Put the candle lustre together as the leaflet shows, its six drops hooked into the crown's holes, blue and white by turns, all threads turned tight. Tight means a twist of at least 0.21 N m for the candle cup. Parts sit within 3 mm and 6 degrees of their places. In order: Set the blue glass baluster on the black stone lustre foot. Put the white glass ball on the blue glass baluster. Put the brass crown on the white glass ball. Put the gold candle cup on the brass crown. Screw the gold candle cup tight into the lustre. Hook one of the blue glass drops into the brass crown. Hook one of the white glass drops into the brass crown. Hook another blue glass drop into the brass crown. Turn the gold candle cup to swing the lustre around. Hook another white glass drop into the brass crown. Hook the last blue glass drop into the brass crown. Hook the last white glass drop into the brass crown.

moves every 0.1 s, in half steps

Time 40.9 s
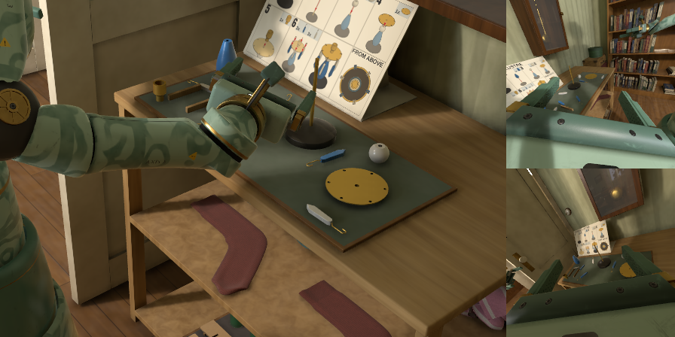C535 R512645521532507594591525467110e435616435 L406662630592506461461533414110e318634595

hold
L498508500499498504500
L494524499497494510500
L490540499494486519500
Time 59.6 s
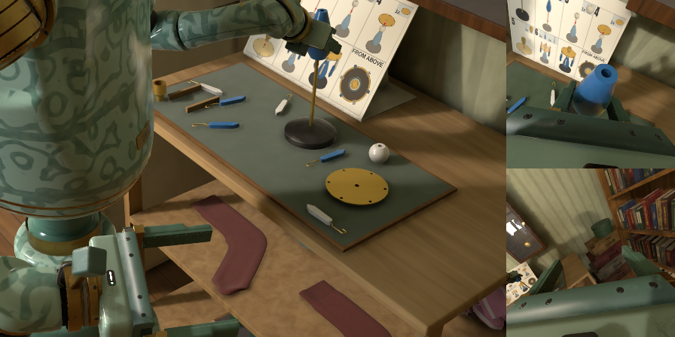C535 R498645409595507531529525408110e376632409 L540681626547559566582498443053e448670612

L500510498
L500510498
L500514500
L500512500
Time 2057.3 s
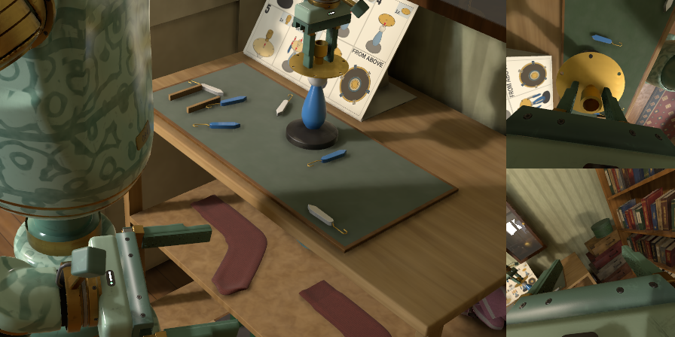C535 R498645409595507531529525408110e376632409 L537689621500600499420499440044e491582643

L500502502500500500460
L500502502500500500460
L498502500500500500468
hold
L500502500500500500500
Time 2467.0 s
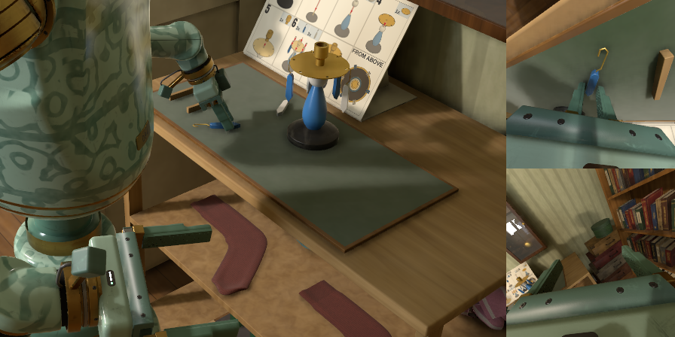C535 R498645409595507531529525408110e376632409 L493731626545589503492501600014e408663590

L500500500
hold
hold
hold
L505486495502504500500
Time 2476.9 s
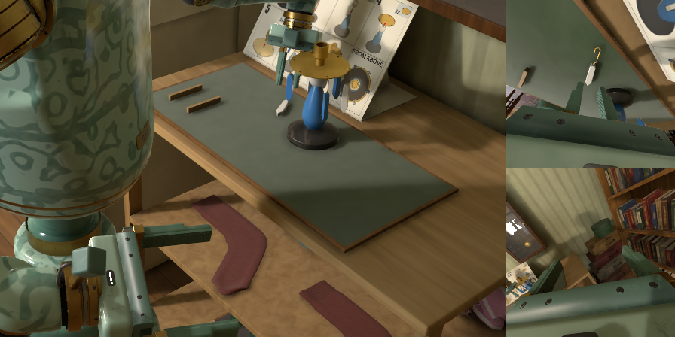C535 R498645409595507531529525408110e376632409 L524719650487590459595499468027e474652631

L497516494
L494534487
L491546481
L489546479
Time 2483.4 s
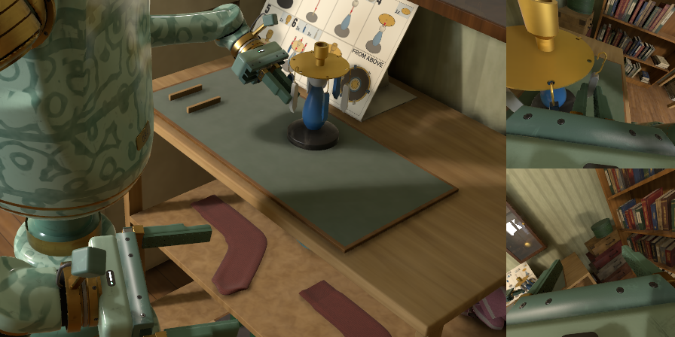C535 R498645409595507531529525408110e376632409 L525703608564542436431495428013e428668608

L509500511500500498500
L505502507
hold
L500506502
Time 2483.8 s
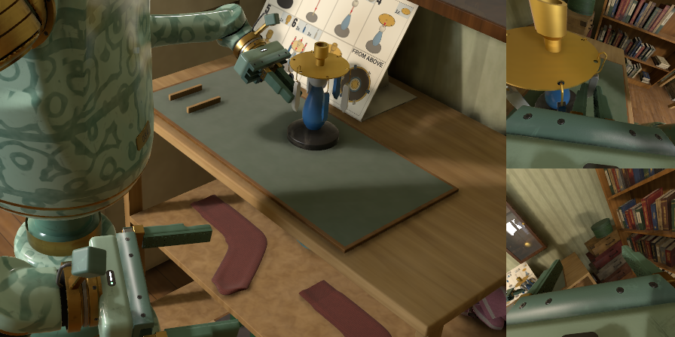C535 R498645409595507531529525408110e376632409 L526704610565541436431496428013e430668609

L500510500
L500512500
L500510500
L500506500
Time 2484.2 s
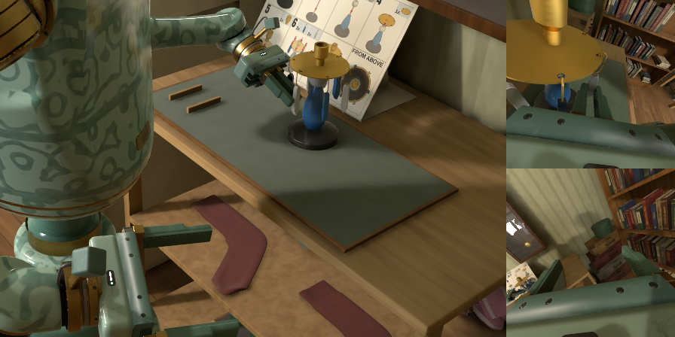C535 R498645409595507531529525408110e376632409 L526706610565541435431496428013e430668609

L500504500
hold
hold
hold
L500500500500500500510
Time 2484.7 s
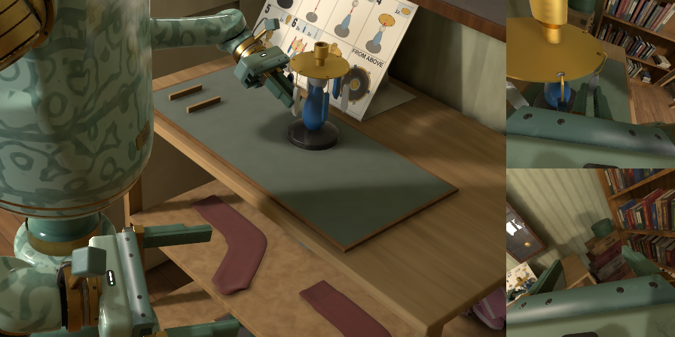C535 R498645409595507531529525408110e376632409 L526707609565541436431496428013e431668609

L500500500500500500506
hold
hold
L500500500502498498500
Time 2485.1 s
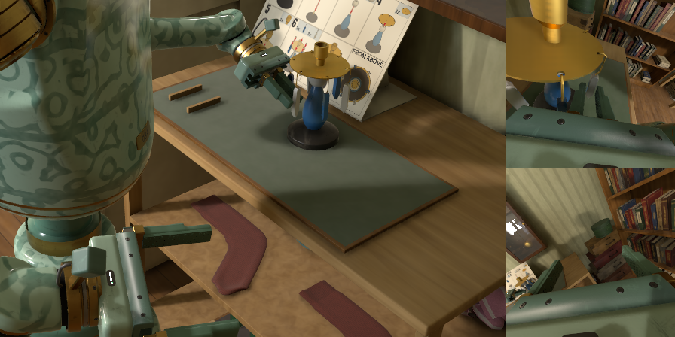C535 R498645409595507531529525408110e376632409 L526707609565541436431496428019e431668609

L502500502504492497500e495508478
L503498504503488496500
L503498504503490496500
L501500504504494497500
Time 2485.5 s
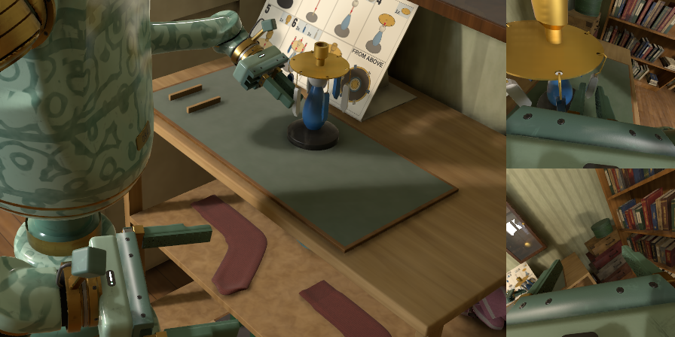C535 R498645409595507531529525408110e376632409 L527707610570541441435499424019e429670605

hold
L493500505500496500500
L479500513500492500500
L466498519500488500500
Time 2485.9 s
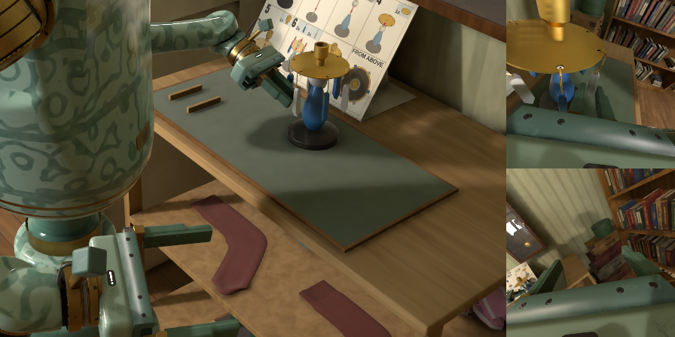C535 R498645409595507531529525408110e376632409 L525707611572541444438500421019e427670603

L460498519500484500500
L465498509500486500500
L471498492502492502500e471498465
L480496470504500503500
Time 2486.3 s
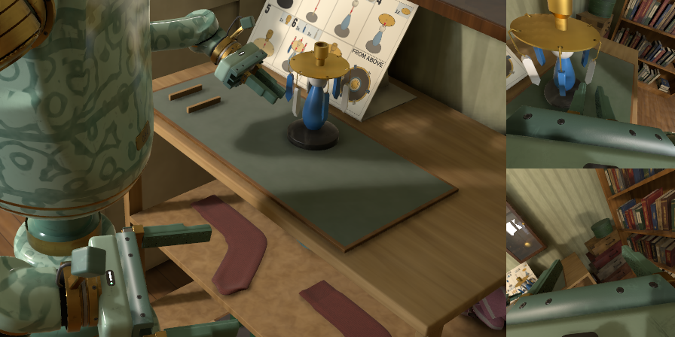C535 R498645409595507531529525408110e376632409 L518706613576542451446500416019e420668598

L487492447507508505500
L492490426509516505500
L494488408509526507500e487496490
L494488392509534509540e494498497
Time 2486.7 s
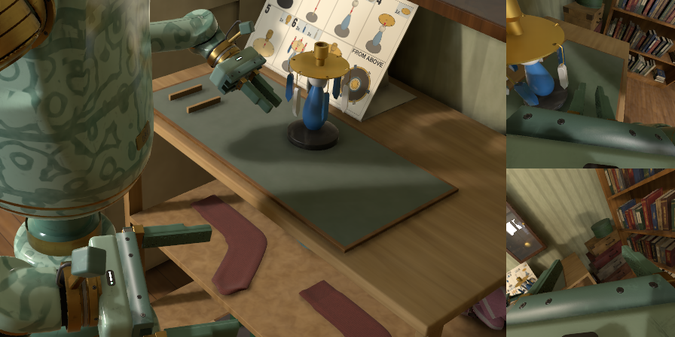C535 R498645409595507531529525408110e376632409 L516704599569548446437503422019e416668594

L488488380509538511540e498498500
L482492379507540509533e501500504
L477494386505540507500e507502507
L477496400503536506500e511504507
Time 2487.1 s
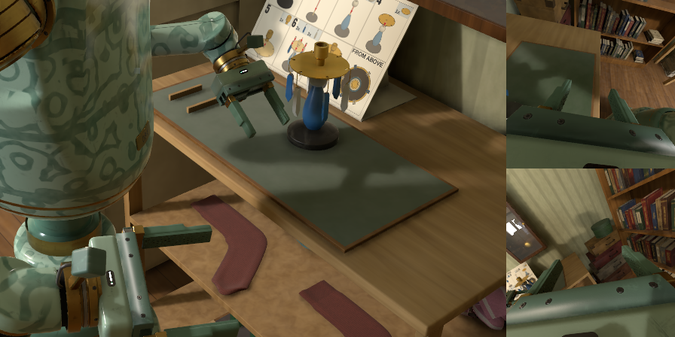C535 R498645409595507531529525408110e376632409 L513703574549555433418503442070e416668594

L481496418501530506500e513504506
L486498437499524504500e513506504
L488498455498516502500
L492498473498510502500
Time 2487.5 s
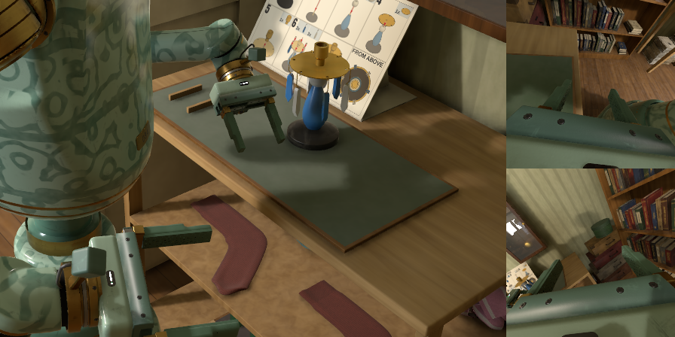C535 R498645409595507531529525408110e376632409 L509702560536557426410501457070e418669594

hold
L500500498500502500500
hold
hold
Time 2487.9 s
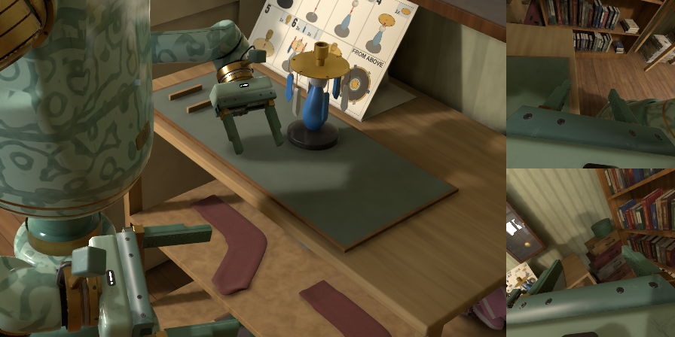C535 R498645409595507531529525408110e376632409 L509702559534557425409500459070e418669594

hold
hold
hold
hold
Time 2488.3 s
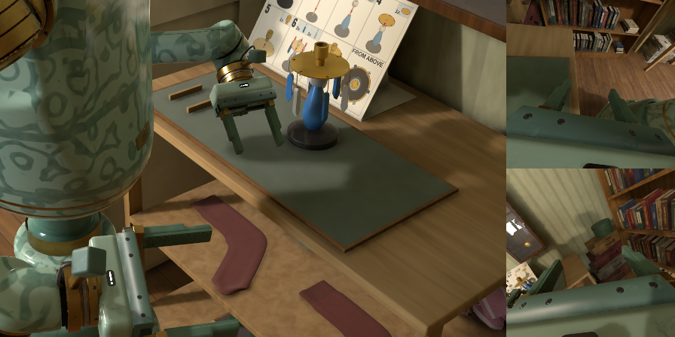C535 R498645409595507531529525408110e376632409 L509702559534557425409500459070e418669594

hold
hold
hold
hold
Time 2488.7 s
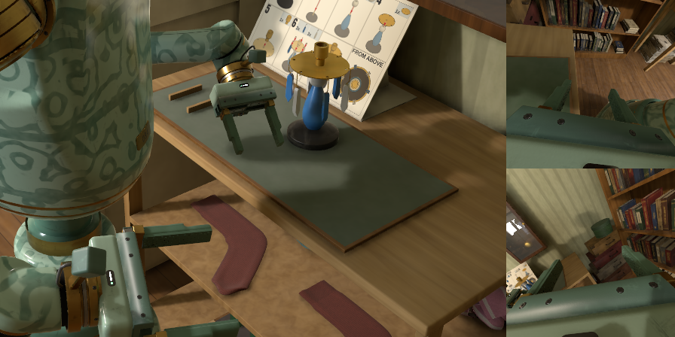C535 R498645409595507531529525408110e376632409 L509702559534557425409500459070e418669594

done
